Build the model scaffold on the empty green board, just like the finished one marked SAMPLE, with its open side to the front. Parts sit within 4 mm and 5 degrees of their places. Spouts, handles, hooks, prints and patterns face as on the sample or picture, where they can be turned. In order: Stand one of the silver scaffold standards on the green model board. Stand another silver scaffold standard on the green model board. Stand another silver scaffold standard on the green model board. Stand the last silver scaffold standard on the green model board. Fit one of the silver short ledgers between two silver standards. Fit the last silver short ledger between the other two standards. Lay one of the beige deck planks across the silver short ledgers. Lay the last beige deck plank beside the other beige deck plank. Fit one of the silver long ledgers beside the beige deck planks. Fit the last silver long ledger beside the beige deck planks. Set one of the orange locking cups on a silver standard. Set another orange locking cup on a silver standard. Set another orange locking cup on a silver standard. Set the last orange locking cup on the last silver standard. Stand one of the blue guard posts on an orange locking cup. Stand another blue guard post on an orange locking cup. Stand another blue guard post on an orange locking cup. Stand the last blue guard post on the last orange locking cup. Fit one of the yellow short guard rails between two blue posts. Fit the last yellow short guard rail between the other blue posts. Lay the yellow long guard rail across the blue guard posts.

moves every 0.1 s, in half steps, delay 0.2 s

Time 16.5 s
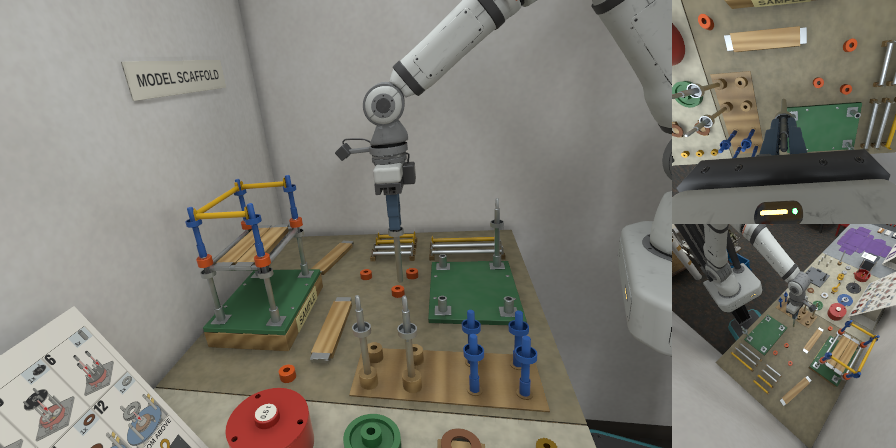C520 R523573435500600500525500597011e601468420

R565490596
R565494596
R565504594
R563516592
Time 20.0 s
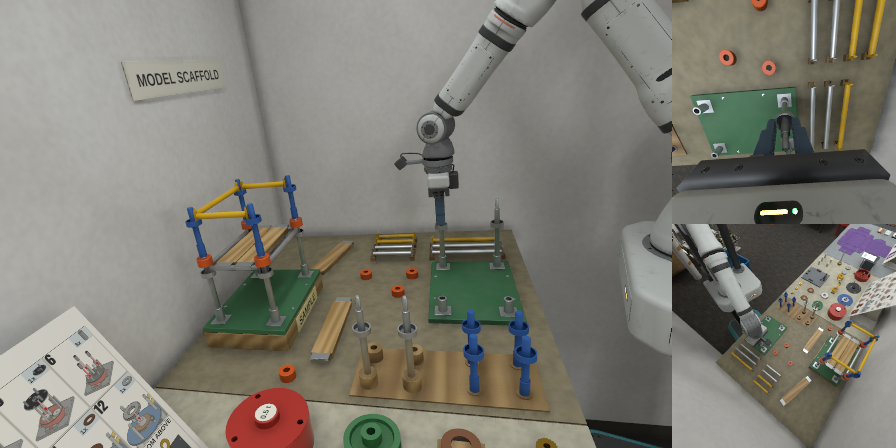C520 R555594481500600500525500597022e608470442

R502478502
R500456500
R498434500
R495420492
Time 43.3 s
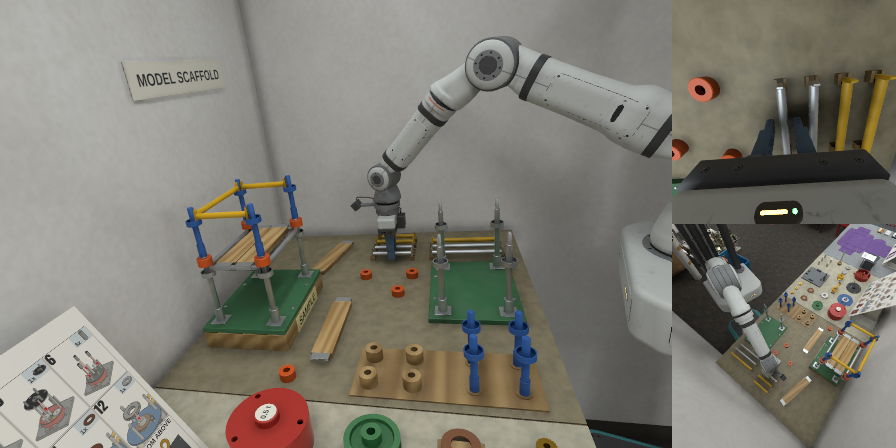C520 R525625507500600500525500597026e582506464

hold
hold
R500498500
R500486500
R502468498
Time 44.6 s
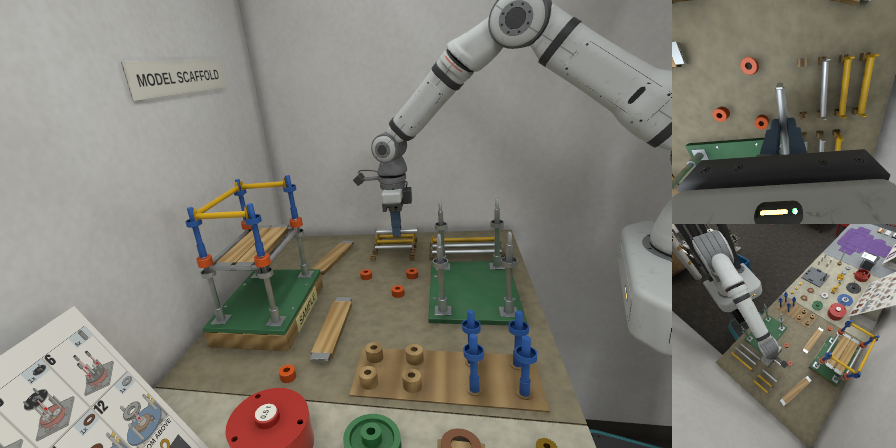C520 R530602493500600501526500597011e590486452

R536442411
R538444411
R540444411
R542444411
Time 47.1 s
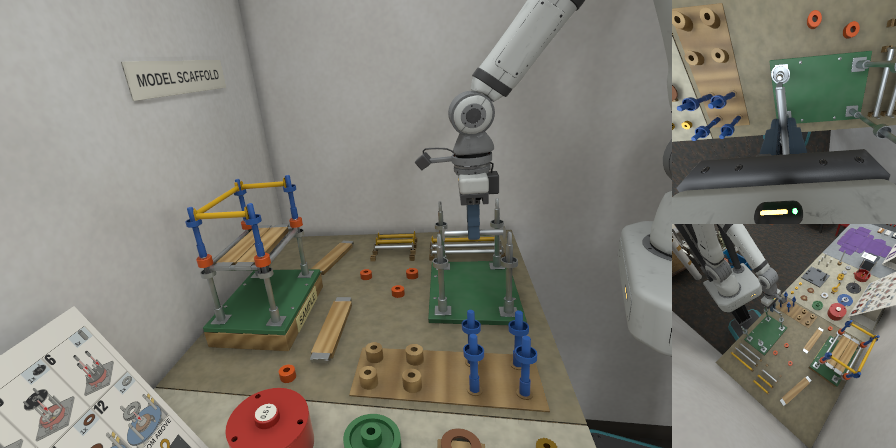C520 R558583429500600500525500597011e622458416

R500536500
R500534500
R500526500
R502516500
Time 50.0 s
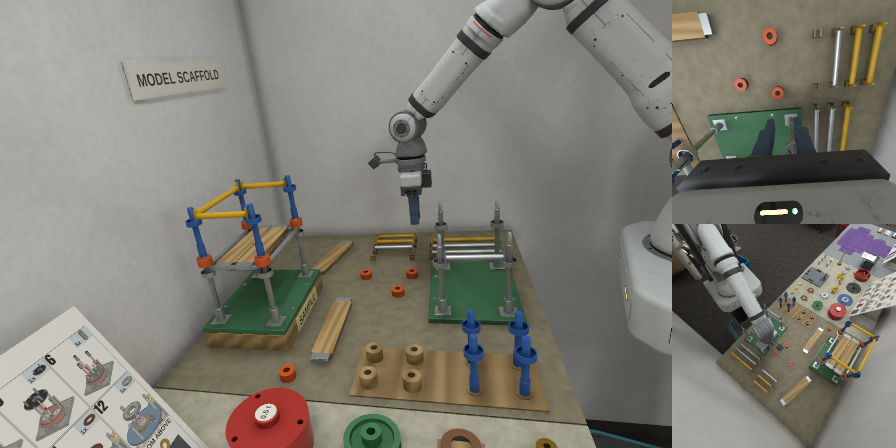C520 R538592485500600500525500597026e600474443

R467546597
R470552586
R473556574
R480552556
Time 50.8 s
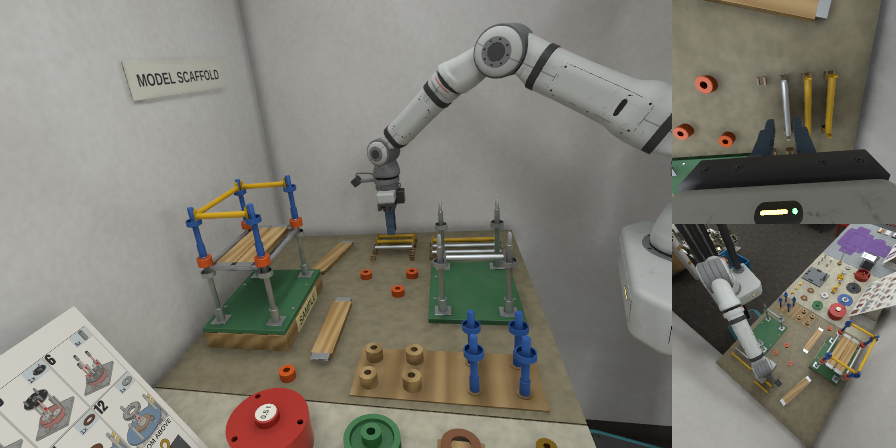C520 R528611516500600500525500597026e587501465

R500502500
hold
hold
hold
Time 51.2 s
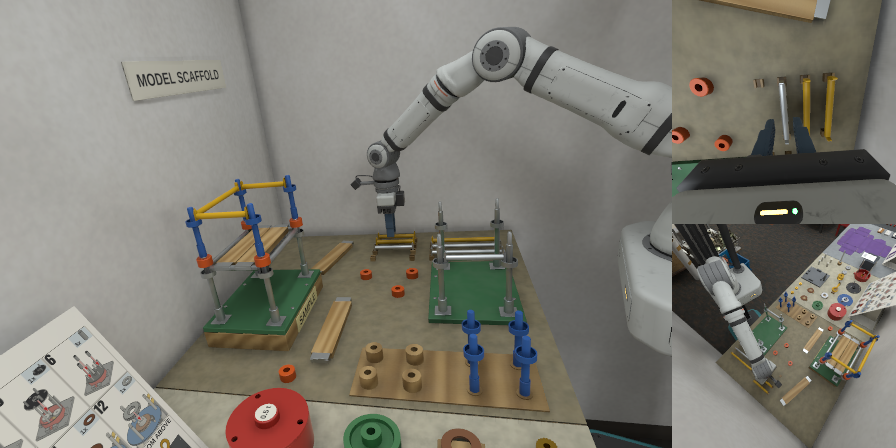C520 R527612516500600500525500597026e586502466

hold
R502514500
R504530500
R504550502
R502556502
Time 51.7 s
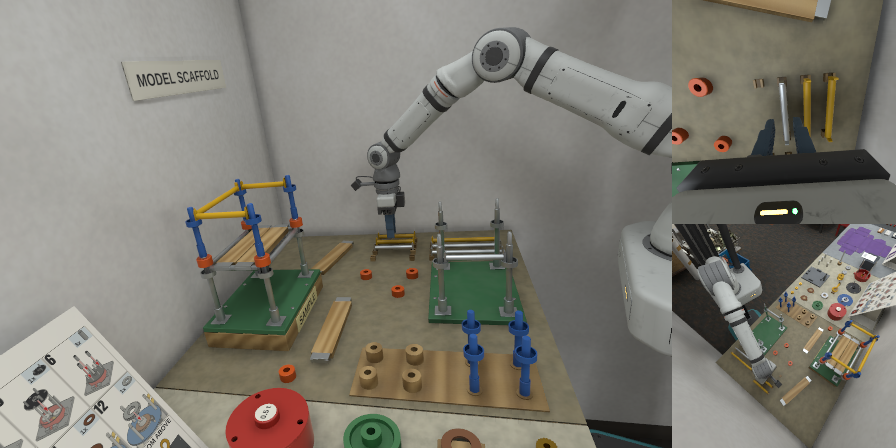C520 R528614516500600500525500597026e586503466

R500546500
R500526498
R500510498
hold
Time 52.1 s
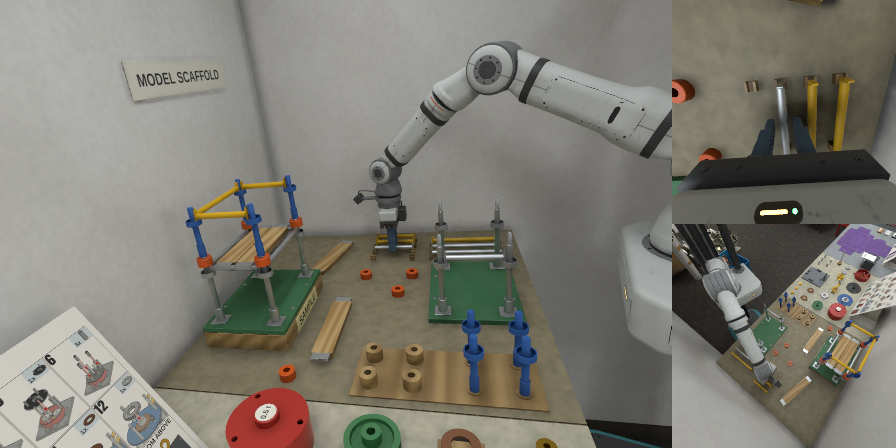C520 R528624517500600500525500597026e584508468

hold
R500498500500500500474
hold
hold
hold
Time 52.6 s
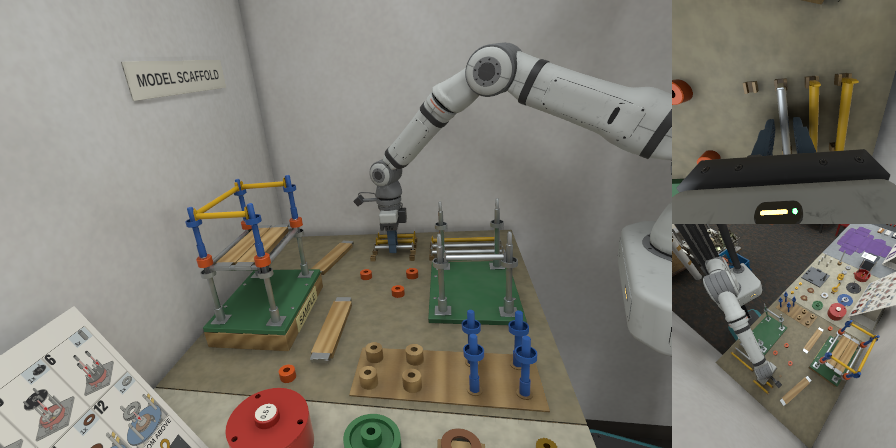C520 R528624516500600500525500597026e584509469

hold
R502500500
R502492500
R502478500
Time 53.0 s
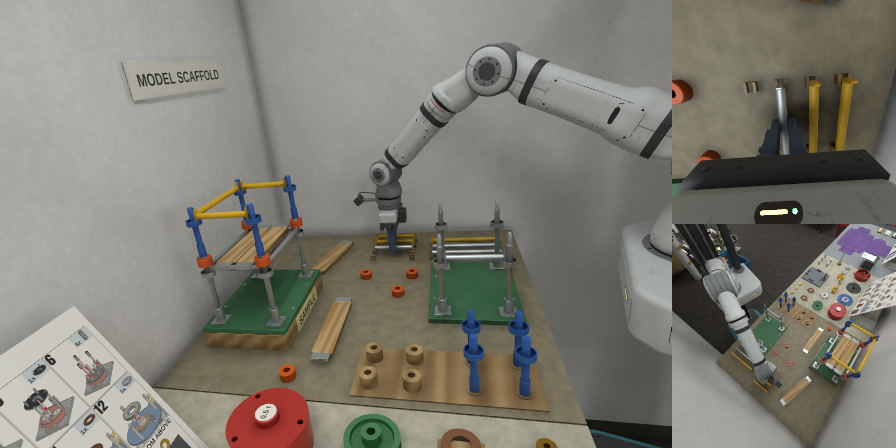C520 R528624516500600500525500597011e584509469

R506454496
R513430487
R526412474
R540408463
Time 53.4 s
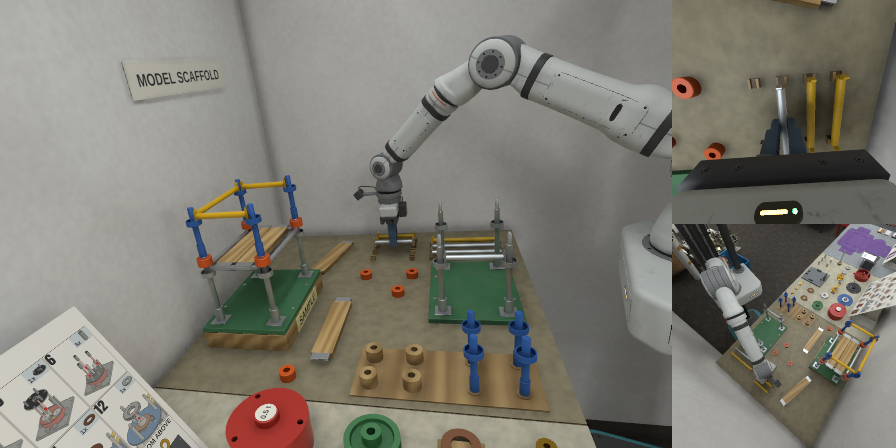C520 R529618516500600500525500597011e585506468

R551410454
R555416450
R556418446
R558420444
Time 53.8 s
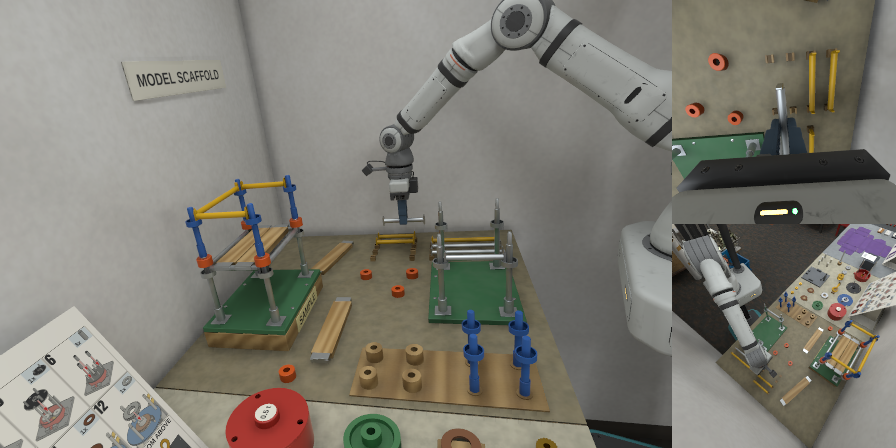C520 R537599508500600501525500597011e594489460

R560422444
R560422444
R564428441
R568438437
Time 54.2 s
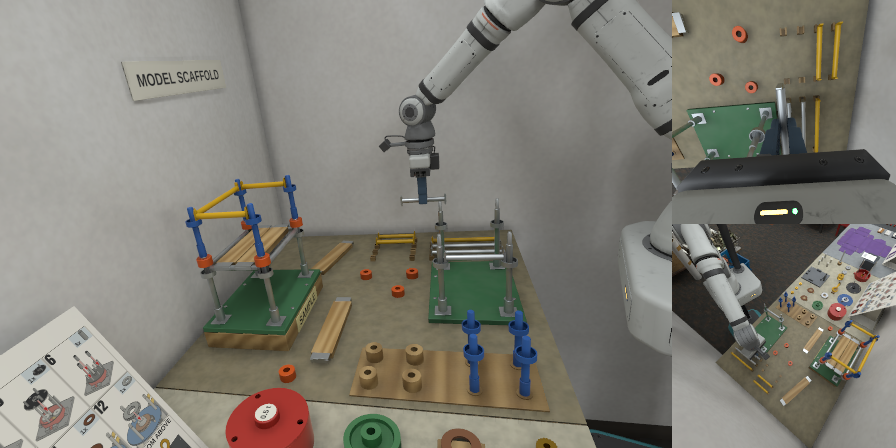C520 R550583496500600501525500597011e606473449

R570460435
R566488437
R553510450
R534522468
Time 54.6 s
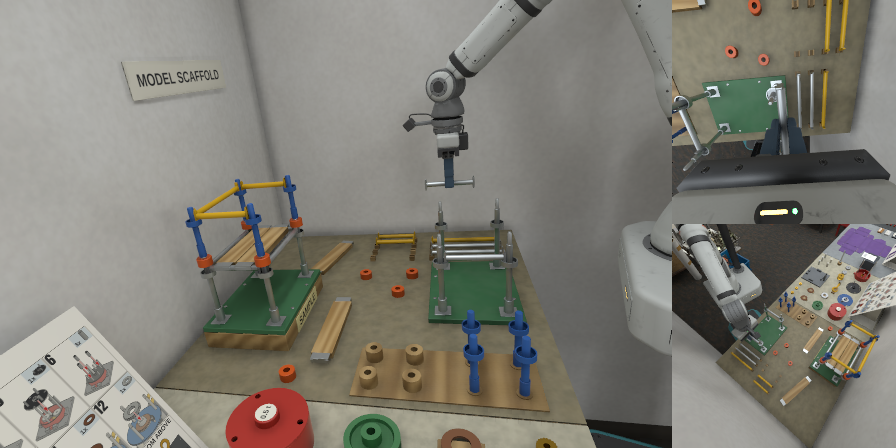C520 R564572483500600501525500597011e621462436

R517522485
R506514494
R502506498
hold
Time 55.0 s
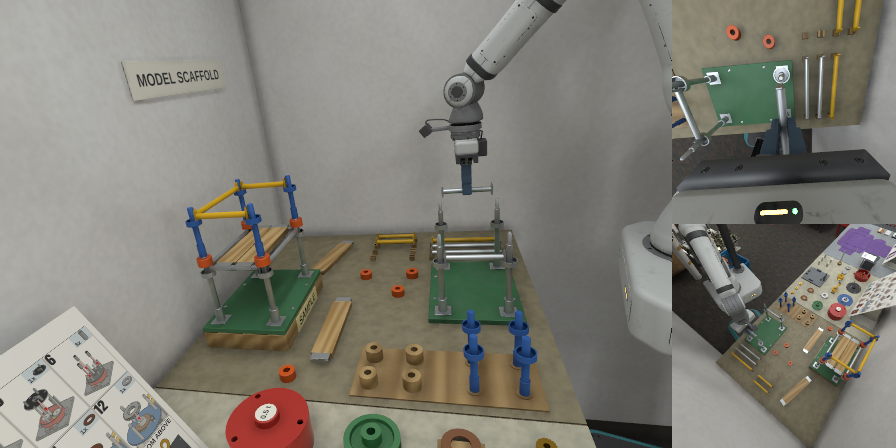C520 R570576477500600500525500597011e626459431

hold
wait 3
R500514502
R502530502
R502544502
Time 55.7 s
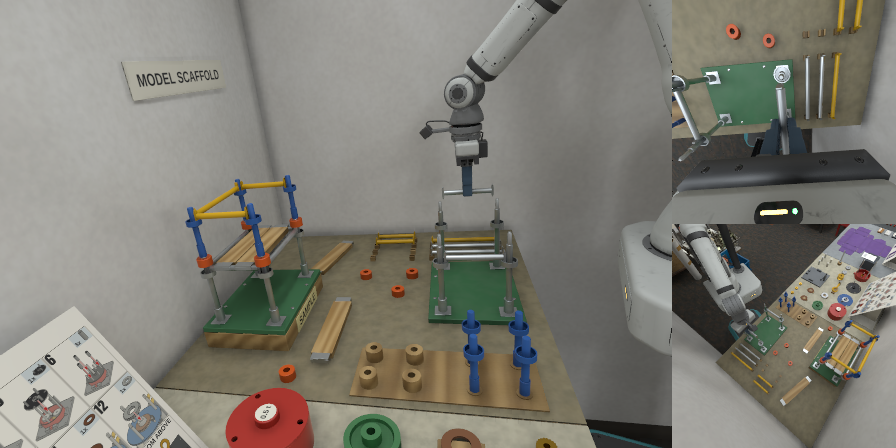C520 R570577477500600500525500597011e626459431

R500550500
R500546500
R500540500
R500536500
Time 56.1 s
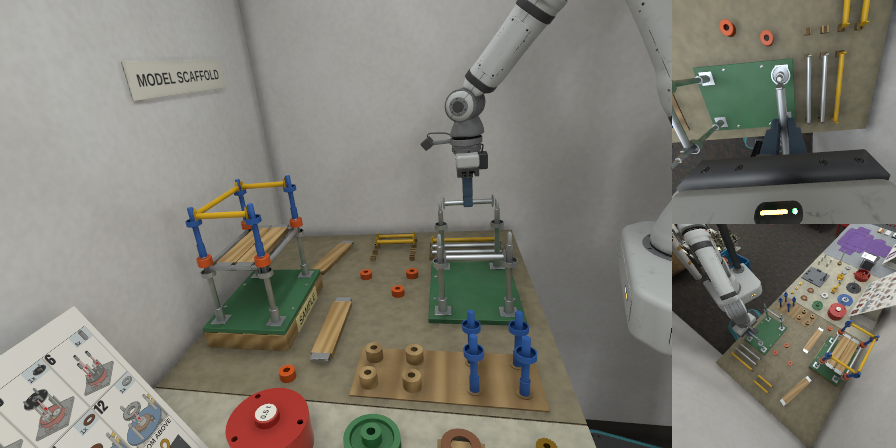C520 R570585477500600500525500597011e622461435

R500534500
R500526500
R502516500
hold
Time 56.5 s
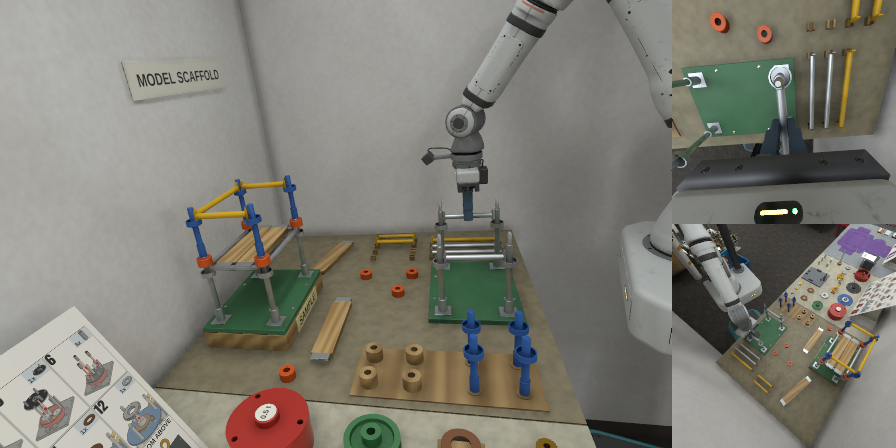C520 R570593477500600500525500597011e617464439

R500502500
hold
hold
R500500498500500500510
R500500498500500500507
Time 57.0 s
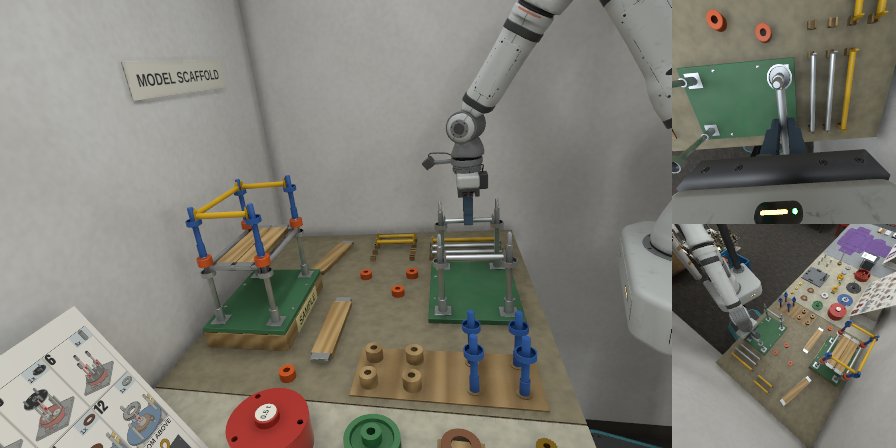C520 R570595477500600500525500597011e616465440

hold
hold
R500498502
R500484500
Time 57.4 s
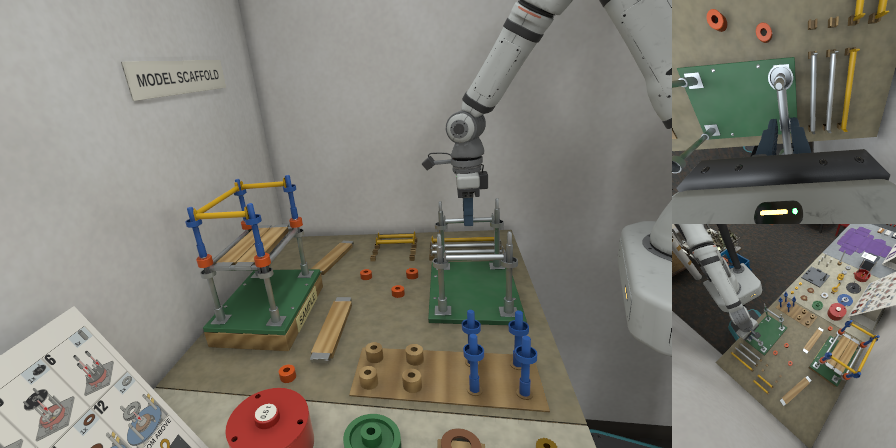C520 R570595477500600500525500597018e616465440

R498468498500504500500
R485444493500514500500
R469426484500524500540
R444428472500532500540
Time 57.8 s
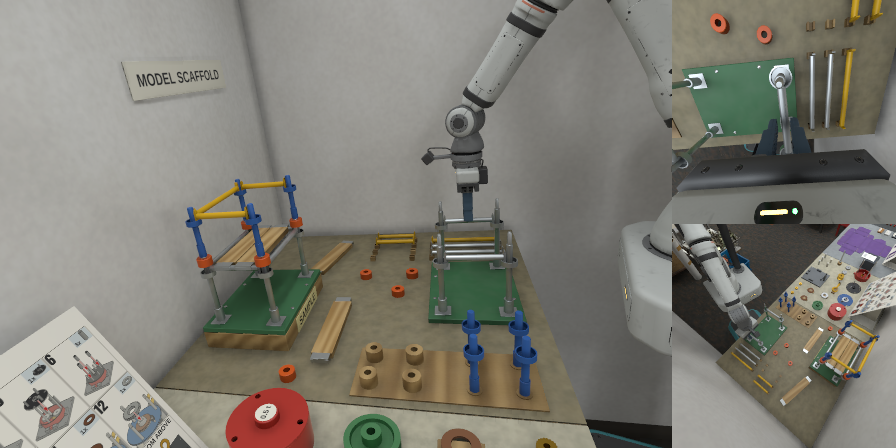C520 R570591477500600500528500596018e618464438

R427442461500538500540
R415466458500540500537
R411486456498540500500
R411504454498540500500
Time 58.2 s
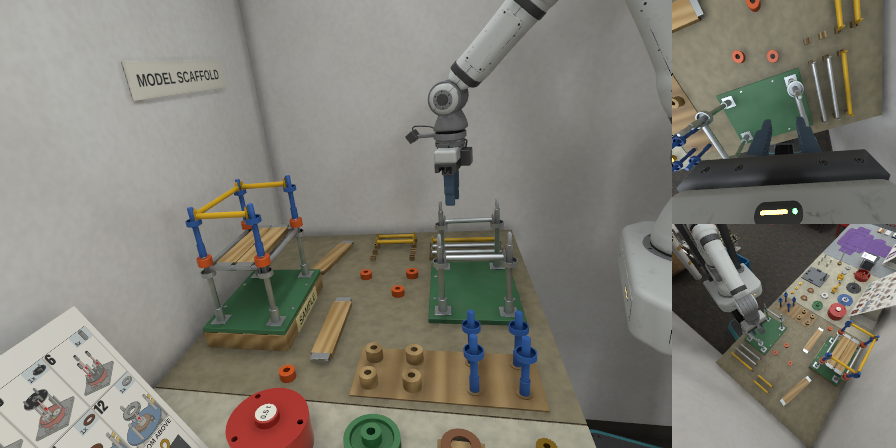C520 R558577471500600500550500587039e620461432

R413514456500540500500
R417518456500540502500
R417522458500540502500
R419524460500538502500
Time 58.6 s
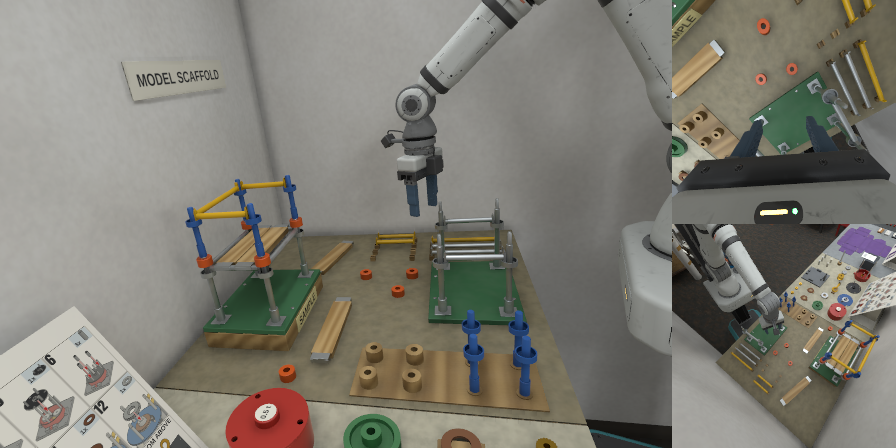C520 R539578461501600500573499569062e609465430

R419526460500538500500
R419528460500540500500
R421532459500540502500
R421536459500540502500
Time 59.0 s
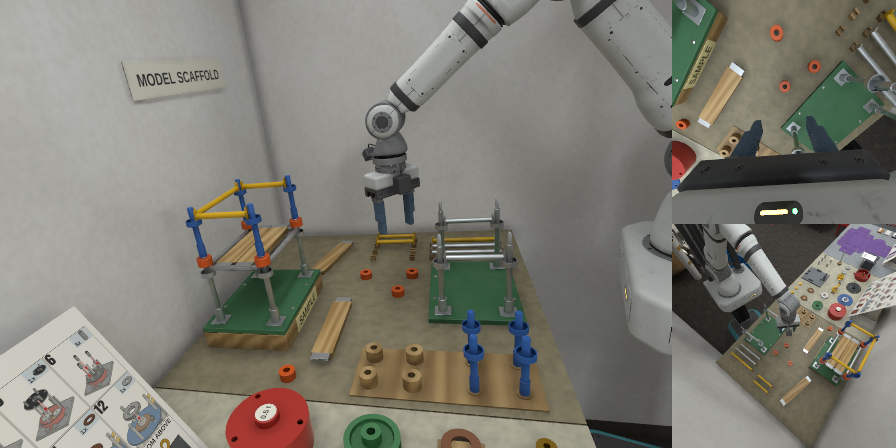C520 R522583453501600500589499545062e597472429

R423540461498540502500
R421544461498540502500
R421548461500538502500
R423554461500538500500
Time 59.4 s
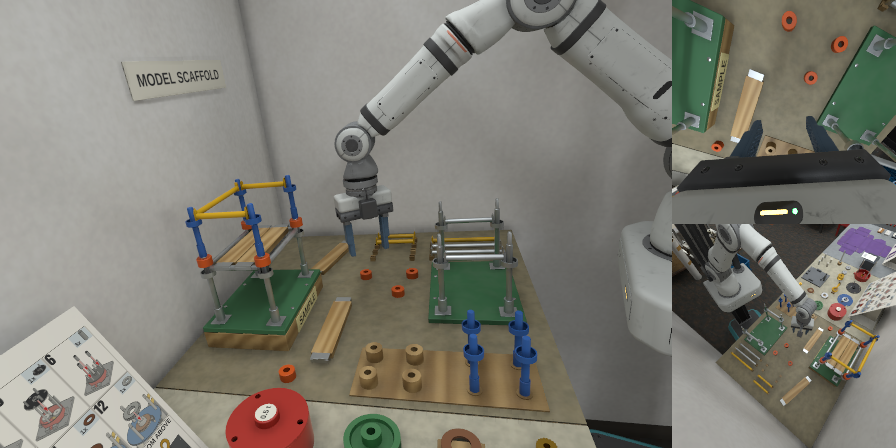C520 R505591444500600500598500518062e583482427

R425560461500538500500
R433562467500534502500
R446558474500530502500
R467548482500522502500
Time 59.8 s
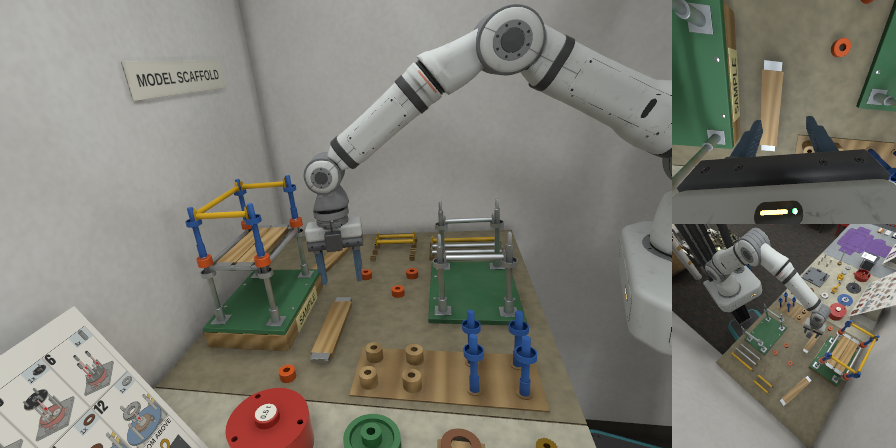C520 R489603436501600500599499490062e570497424

R481536491500514500500
R492520497500508502500
R498510498
hold
